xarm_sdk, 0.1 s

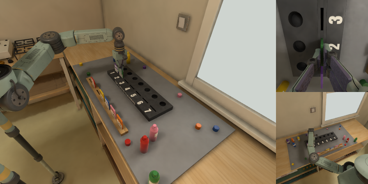R 805 169 91, 0 0 -100, -100 0 0, 5. Base. Camera 431 -614 606, 43 64 -64, 84 -54 2
arm.set_servo_cartesian([805.1, 169.3, 91.4, -179.9, -0.1, -90.2])
arm.set_gripper_position(35)
base.move(0.0, 0.0, 0.0)

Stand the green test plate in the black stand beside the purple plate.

arm.set_servo_cartesian([805.1, 169.3, 90.4, -180.0, -0.1, -90.2])
arm.set_gripper_position(142)
